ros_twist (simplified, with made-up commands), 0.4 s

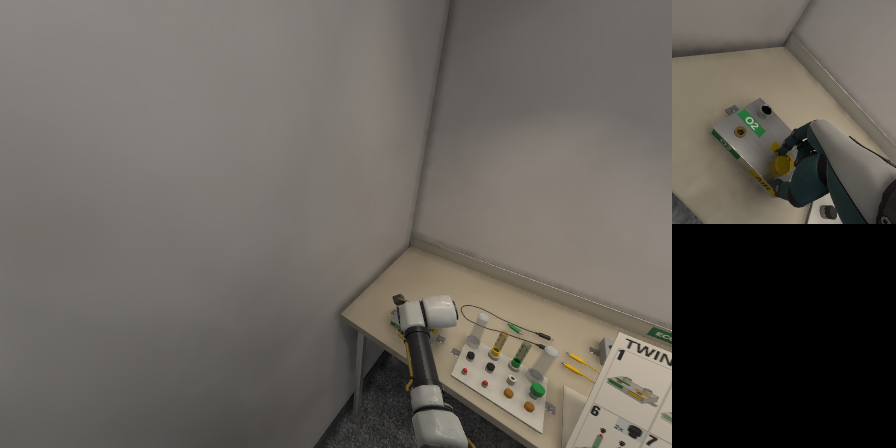R 631 -199 51, 0 0 -100, 94 -33 0, 17, tips 10 25 124, 20 70 124, 6 44 70, -10 42 61, -22 41 55. Base. Camera 83 10 719, 86 12 -49, 14 -99 0

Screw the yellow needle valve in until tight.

twist: {linear: {x: 0.000, y: 0.000, z: 0.000}, angular: {x: 0.00, y: 0.00, z: 0.00}}
gripper: {position: 0.000}
thumb: {thumb_x: 0.002, thumb_y: 0.035, thumb_z: -0.002}
index: {index_x: 0.002, index_y: -0.034, index_z: -0.005}
middle: {middle_x: 0.000, middle_y: 0.000, middle_z: 0.000}
ring: {ring_x: 0.000, ring_y: 0.000, ring_z: 0.002}
little: {little_x: 0.000, little_y: 0.000, little_z: 0.000}
cmd_vel: {linear: {x: 0.000, y: 0.000}, angular: {z: 0.000}}
